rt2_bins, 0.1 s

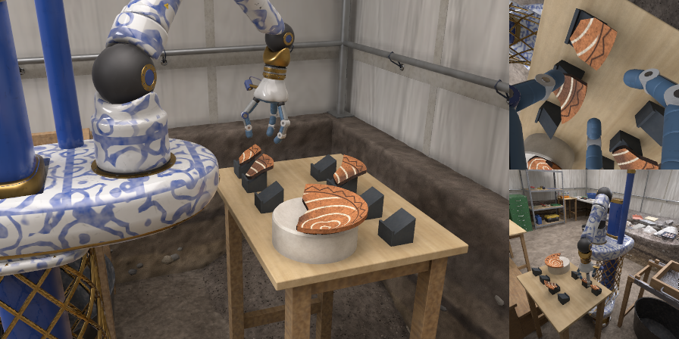R 416 270 124, -16 -4 -99, 98 -7 -16, 70, tips 0 -43 147, 37 22 147, -37 21 146. Base. Camera 23 -925 529, 27 89 -37, 96 -29 -1

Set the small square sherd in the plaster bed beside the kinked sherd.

0 129 136 124 128 126 135 129 128 128 128 128 128 128 128 128 128 128 128 128
